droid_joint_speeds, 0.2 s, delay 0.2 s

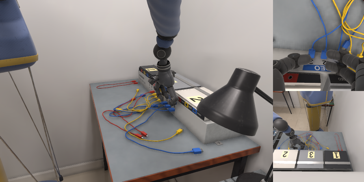R joints 83 81 -107 116 -57 -18 52, 593 -556 79, 23 1 -97, 37 92 9, 32, tips 0 -28 158, 15 26 160, -15 27 160. Torso joints 859. Camera -112 -1037 464, 66 65 -36, 70 -71 -1

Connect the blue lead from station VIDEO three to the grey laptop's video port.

[-0.01, -0.50, 0.07, -0.01, -0.23, 0.04, 0.17, 0.79, 0.000, 0.000, 0.000, 0.000, 0.000, 0.000, 0.000, -0.005, 0.002, 0.000]
